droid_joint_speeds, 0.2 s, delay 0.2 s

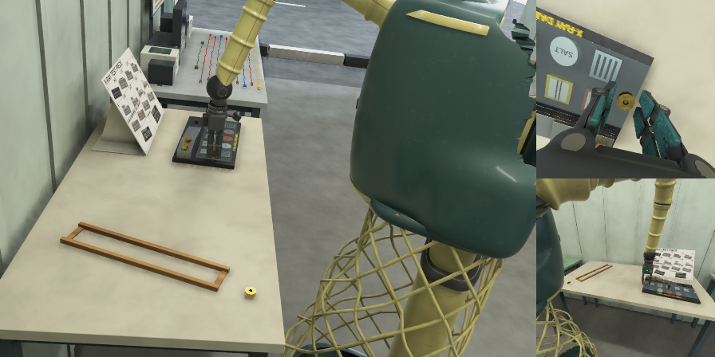R joints 115 8 13 101 -49 -21 15, 710 -174 61, 0 -1 -100, -50 86 -1, 39. Torso joints 844. Base. Camera -65 1193 835, 33 -81 -48, -89 -44 13

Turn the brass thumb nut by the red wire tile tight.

[-0.12, 0.32, 0.35, 0.00, -0.68, -0.32, -1.61, 0.65, 0.003, 0.000, 0.000, 0.00]
